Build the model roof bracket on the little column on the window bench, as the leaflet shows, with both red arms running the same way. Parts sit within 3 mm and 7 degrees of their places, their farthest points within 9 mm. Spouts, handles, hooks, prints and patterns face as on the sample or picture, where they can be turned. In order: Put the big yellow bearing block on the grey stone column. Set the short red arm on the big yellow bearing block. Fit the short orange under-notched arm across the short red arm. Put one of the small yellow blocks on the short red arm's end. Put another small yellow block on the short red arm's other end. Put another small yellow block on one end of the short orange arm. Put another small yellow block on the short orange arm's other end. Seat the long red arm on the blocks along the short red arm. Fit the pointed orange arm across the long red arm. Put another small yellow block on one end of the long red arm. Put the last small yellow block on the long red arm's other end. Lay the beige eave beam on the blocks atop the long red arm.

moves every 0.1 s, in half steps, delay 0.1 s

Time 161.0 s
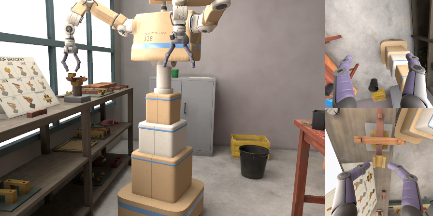C510 R361514668502600499597498476042t500471646i500529647e376408711 L519504575500600500410500544126t500575646i500426647e568425591

R511476534500504500500
R520490565499508502500
R528514592499510502500
R532534609500510500500
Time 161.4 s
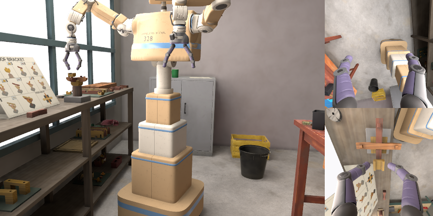C510 R363512675502600499596498474042t500471646i500529647e376407719 L519504575500600500410500544126t500575646i500426647e569425591

R532542612502510501500
R533546614502508501500e499530583
R536546614502508501500e507522576
R537546615502510501500e515508562
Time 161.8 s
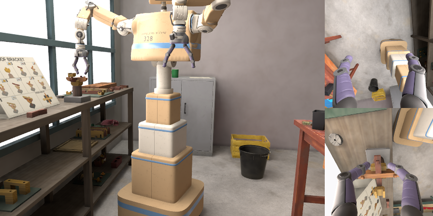C510 R369520697501600498594498467042t500471646i500529647e374413739 L519504575500600500410500544126t500575646i500426647e568425591

R537546615502510501500
R536546617503510499500
R536546617503510499500
R533546617502510501500
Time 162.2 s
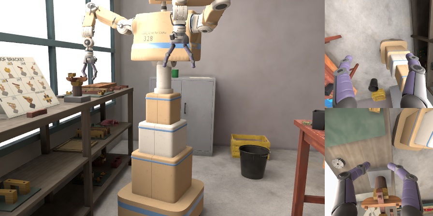C510 R376531720501600498592499461042t500471646i500529647e378413751 L519504575500600500410500544126t500575646i500426647e568425591

R533546617502510501500
R533544610502508501500
R532544602502508501500
R525540576502506501500
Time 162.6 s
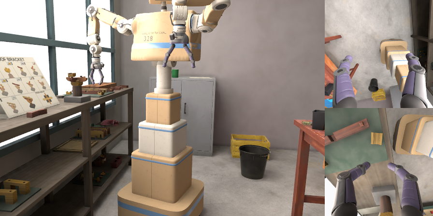C510 R383541743500600499589499455042t500471646i500529647e379416757 L519504575500600500410500544126t500575646i500426647e568425591

R517534547
R509518523
R506504509
hold
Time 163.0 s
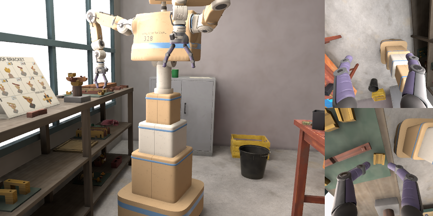C510 R386548755500600499588500453042t500471646i500529647e378422759 L519504575500600500410500544126t500575646i500426647e568425591

hold
R502510501500502500500
R503522499
R503532499
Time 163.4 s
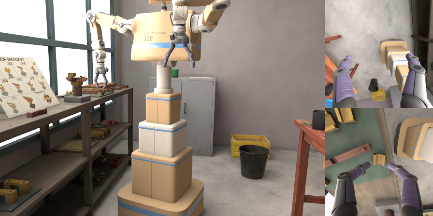C510 R386549755500600500588500452042t500471646i500529647e377423759 L519504575500600500410500544126t500575646i500426647e568425591

R504536501
R504532501
R503522499
R503510499
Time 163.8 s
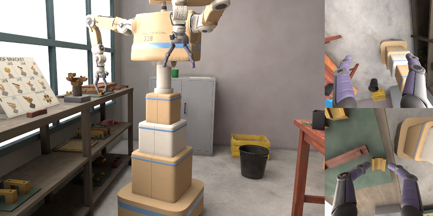C510 R386557755500600499588499452042t500471646i500529647e375431759 L519504575500600500410500544126t500575646i500426647e568425591

hold
hold
Rt500505500i500494500
Rt500502500i500495499
Rt500513497i500480494
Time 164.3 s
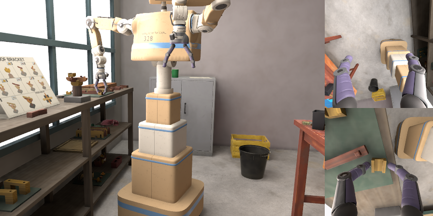C510 R386558754500600500588500452040t500472646i500528647e375433759 L519504575500600500410500544126t500575646i500426647e568425591

Rt500504500i500495500
Rt500502500i500497500
Rt500514495i500479492
Rt500526488i500463480
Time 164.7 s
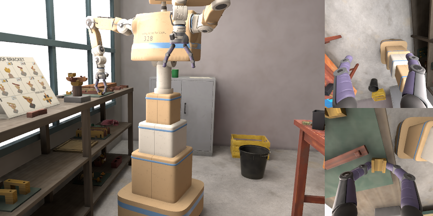C510 R386558754500600500588500452031t500476646i500523646e375433759 L519504575500600500410500544126t500575646i500426647e568425591

Rt500531485i500457475
R502494501i500458476
R502476501t500531485i500457475
R502452501
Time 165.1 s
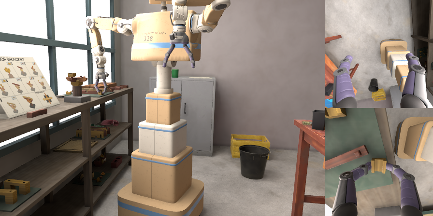C510 R386558754500600500588500452027t500477645i500521645e375432759 L519504575500600500410500544126t500575646i500426647e568425591

R501424496500498500500
R497406486500496500500
R488410452500492500500
R479430419500488500500
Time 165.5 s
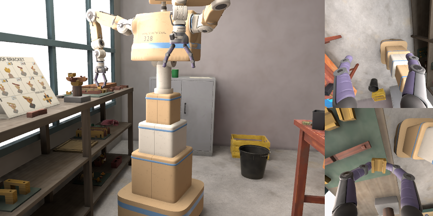C510 R386544753500600500588500453027t500478645i500521645e379418758 L519504575500600500410500544126t500575646i500426647e568425591

R471440398501486498500
R467446393501486498500
R467450393498488499500
R468450391497488501500e491486456
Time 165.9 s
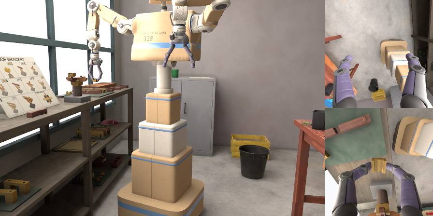C510 R380531734501600501592500461027t500478645i500521645e381408752 L519504575500600500410500544126t500575646i500426647e568425591

R468448391500488500500
R468448388500486500500
R471454395498488499500
R474460404497488501500e490492439
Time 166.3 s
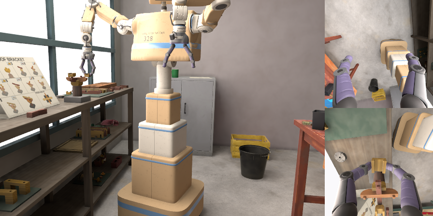C510 R373521711501600501595500470027t500478645i500521645e379405742 L519504575500600500410500544126t500575646i500426647e568425591

R480476425497490501500
R488492449
R496500473
hold
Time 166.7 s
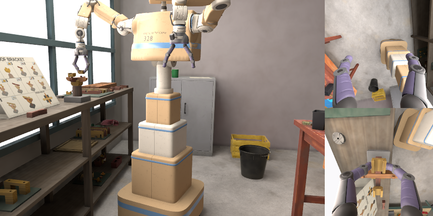C510 R368517696501600501597499476027t500478645i500521645e377405732 L519504575500600500410500544126t500575646i500426647e568425591

hold
hold
R502502501499498502500
R502506501499496504500
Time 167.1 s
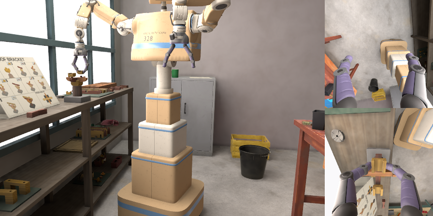C510 R368517694501600500597499476027t500478645i500521645e376405731 L519504575500600500410500544126t500575646i500426647e568425591

R502506501
R503504502
R503504502
R503504502
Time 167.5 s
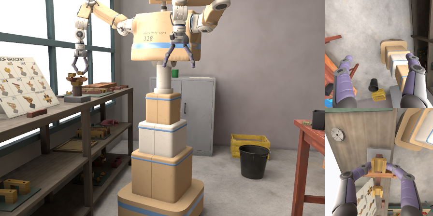C510 R368519694499600500597501477027t500478645i500521645e376406730 L519504575500600500410500544126t500575646i500426647e568425591

R502502501
R502500501
R503500502
hold
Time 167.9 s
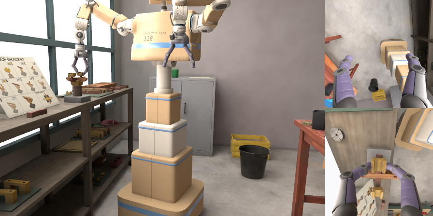C510 R368520694499600500597501477027t500478645i500521645e375407730 L519504575500600500410500544126t500575646i500426647e568425591

hold
R502498501
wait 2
Rt500516494i500476491
Rt500501500i500499500
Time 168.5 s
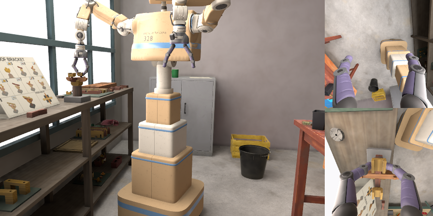C510 R368520694499600500597501477027t500478645i500521645e375407730 L519504575500600500410500544126t500575646i500426647e568425591

Rt500498500i500502500
Rt500496500i500503500
hold
hold
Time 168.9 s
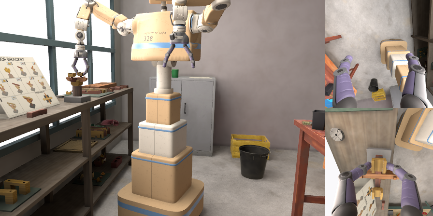C510 R368520694499600500597501477034t500474645i500524646e375407730 L519504575500600500410500544126t500575646i500426647e568425591

hold
Ri500502500
R503490502t500499500i500503500
R503478502t500498501
R503470502i500502501
R503466502
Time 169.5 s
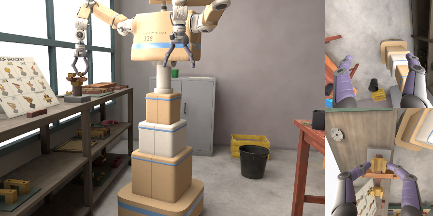C510 R368519694499600500597501477038t500472645i500527646e376406730 L519504575500600500410500544126t500575646i500426647e568425591

R502474501
R502486501
R502494501
hold
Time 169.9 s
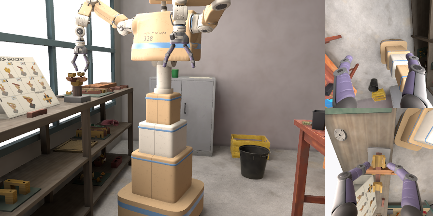C510 R368514694499600500597501477041t500471646i500528647e378403732 L519504575500600500410500544126t500575646i500426647e568425591

hold
R496486514500496500500
R483478530500492500500
R467494555499488502500
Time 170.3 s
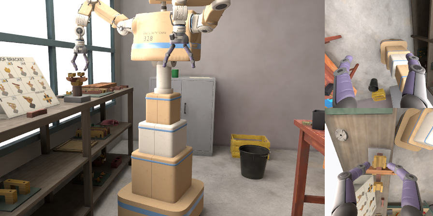C510 R367513696499600500598501479041t500471646i500528647e378403733 L519504575500600500410500544126t500575646i500426647e568425591

R454522575501486503500e499516535
R443542587502486501500e492526531
R437550593502486501500e487534527
R438554596501486503500e484538525
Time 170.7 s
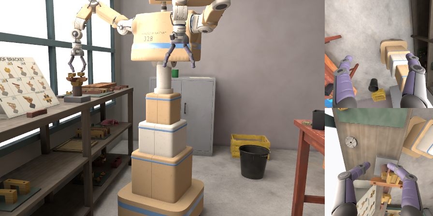C510 R356518711499600500599501489041t500471646i500528647e379405741 L519504575500600500410500544126t500575646i500426647e568425591

R441554595502486504500
R439554597502486504500
R441552595502486504500
R439554597501484503500
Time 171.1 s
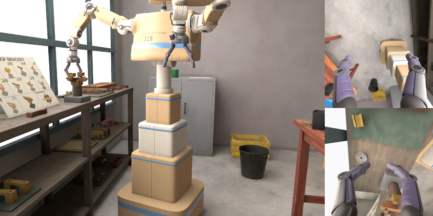C510 R343530731498600500600502499041t500471646i500528647e376413746 L519504575500600500410500544126t500575646i500426647e568425591

R443552592501486503500
R446552587501488506500
R450550580501488506500
R462544559501490503500
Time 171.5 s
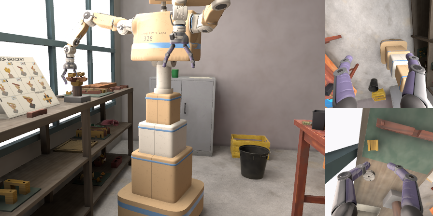C510 R330542750497600500600503509041t500471646i500528647e372426750 L519504575500600500410500544126t500575646i500426647e568425591

R479536536
R492520516501498503500
hold
R502496501
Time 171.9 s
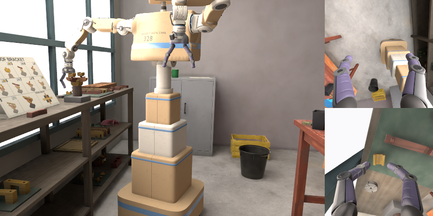C510 R326549756496600500599504513041t500471646i500528647e371437751 L519504575500600500410500544126t500575646i500426647e568425591

hold
hold
R502508501499500497500
R500520500499500494500
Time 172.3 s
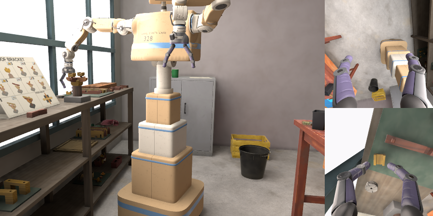C510 R325549756496600500599504513041t500471646i500528647e371437751 L519504575500600500410500544126t500575646i500426647e568425591

R497530501499500494500
R498534503501502496500
R504528505
R512520500
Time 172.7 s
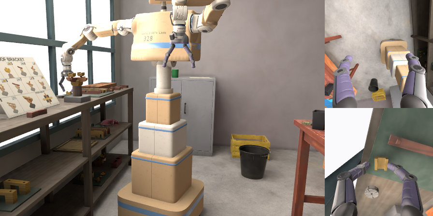C510 R324556756499600500599501512041t500471646i500528647e371450753 L519504575500600500410500544126t500575646i500426647e568425591

R510508499
R507500500500500500500
hold
hold
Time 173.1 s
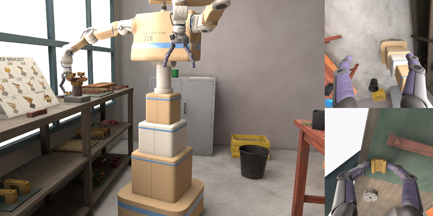C510 R325558756500600500599500512041t500471646i500528647e372456753 L519504575500600500410500544126t500575646i500426647e568425591

R506496502t500506500i500494500
Rt500503500i500495499
Rt500513496i500480494
Rt500505500i500495500
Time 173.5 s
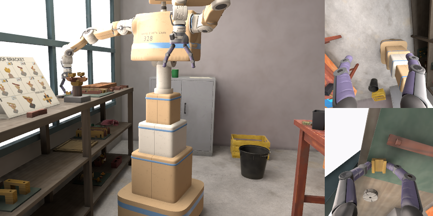C510 R325558756500600500599500512032t500475646i500524646e372456752 L519504575500600500410500544126t500575646i500426647e568425591

Rt500506499i500493499
Rt500518494i500475490
Rt500528486i500459477
Rt500531484i500456473
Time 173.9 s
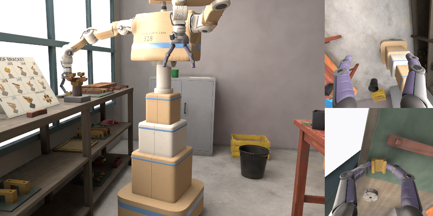C510 R325558756500600500599500512028t500477646i500522646e372456752 L519504575500600500410500544126t500575646i500426647e568425591

R502494504t500531484i500455473
R500482507501500503500
R498472503501498506500t500530485e494444501
R507468497e488424485
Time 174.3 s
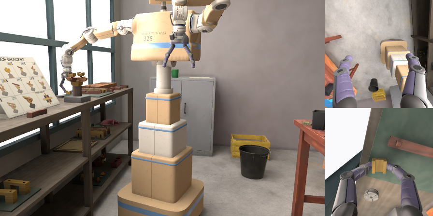C510 R324557757499600500599501512027t500479645i500522646e372455753 L519504575500600500410500544126t500575646i500426647e568425591

R515470495e490432479
R512448493499494502500e492426471
R504408498500488507500e500400474
R514388485501478506500
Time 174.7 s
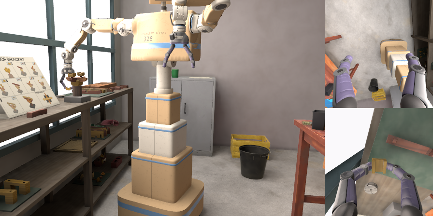C510 R325548756497600501599503516027t500479645i500522646e370439749 L519504575500600500410500544126t500575646i500426647e568425591

R533390460499468502500
R552414431499460497500
R563434410499460497500
R571450398499460497500
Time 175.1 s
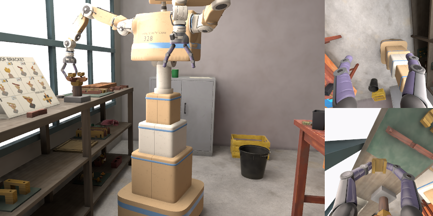C510 R332528746495600500592505538027t500479645i500522646e373415742 L519504575500600500410500544126t500575646i500426647e568425591

R570456395501462496500
R573456395501462496500
R574456393501462496500e530454462
R573458395499462494500e525468490
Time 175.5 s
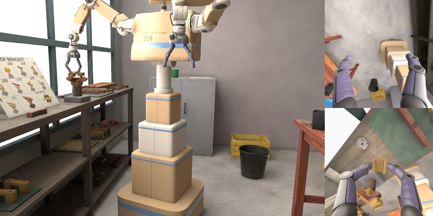C510 R347519724497600500580503561027t500479645i500522646e379401731 L519504575500600500410500544126t500575646i500426647e568425591

R573456395498462496500e518480509
R573456395499462497500e507492514
R571458398502462497500e495506504
R570458395502462497500e486516489
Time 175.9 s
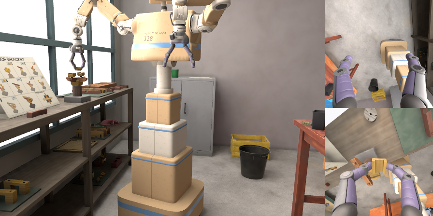C510 R362511702499600499560501580027t500479645i500522646e384396732 L519504575500600500410500544126t500575646i500426647e568425591

R570460395502462497500e479520470
R566486407499460497500e478522445
R552526427499458497500e473534432
R534552455499466497500e470546440
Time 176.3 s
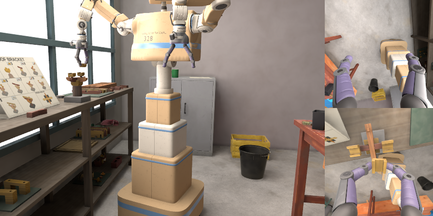C510 R375507682500600501536499593027t500479645i500522646e381399726 L519504575500600500410500544126t500575646i500426647e568425591

R515558481498480499500
R504542498497490501500
hold
hold
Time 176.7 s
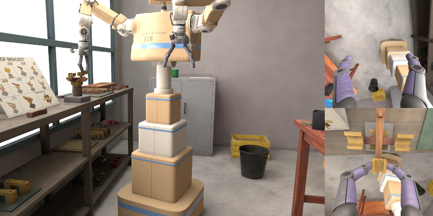C510 R378517678500600501522499597027t500479645i500522646e376407717 L519504575500600500410500544126t500575646i500426647e568425591

hold
R502498501
R500504500499502497500
R498510499499504494500
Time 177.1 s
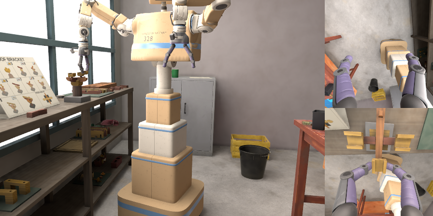C510 R378517678500600501523499597027t500479645i500522646e376407717 L519504575500600500410500544126t500575646i500426647e568425591

R499508502499502494500
R501504503
R503504502
hold
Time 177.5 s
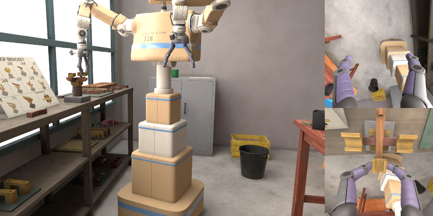C510 R377519678504600500524499597027t500479645i500522646e374409717 L519504575500600500410500544126t500575646i500426647e568425591

R503502499
R502502501
hold
hold
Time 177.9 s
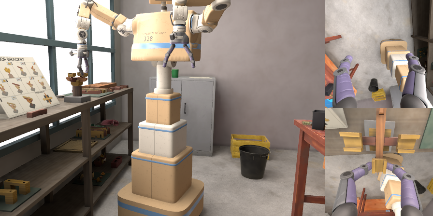C510 R377520678504600500524499597027t500479645i500522646e374410717 L519504575500600500410500544126t500575646i500426647e568425591

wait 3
R502500501
hold
R501500503
hold
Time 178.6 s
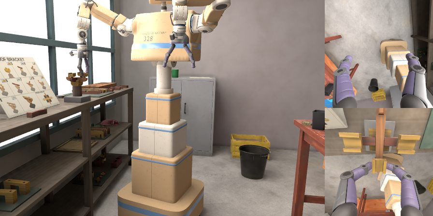C510 R377520678504600500524499597027t500479645i500522646e374410717 L519504575500600500410500544126t500575646i500426647e568425591

hold
Rt500523491i500464482
Rt500508498i500486496
Rt500499500i500501500
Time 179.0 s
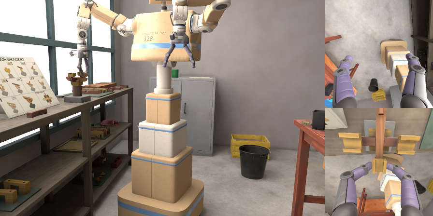C510 R377521678504600500524499597027t500479645i500522646e374410717 L519504575500600500410500544126t500575646i500426647e568425591

Rt500497500i500503500
Rt500496500i500504500
Ri500503500
R503496502i500503500
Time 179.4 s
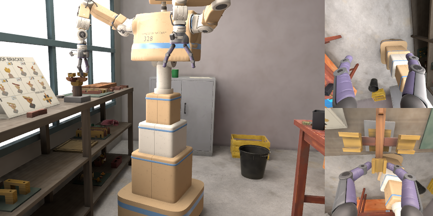C510 R377521678504600500524499597034t500475645i500525646e374410717 L519504575500600500410500544126t500575646i500426647e568425591

Rt500498500
R503494502i500502500
R502486501t500498500
R502474501
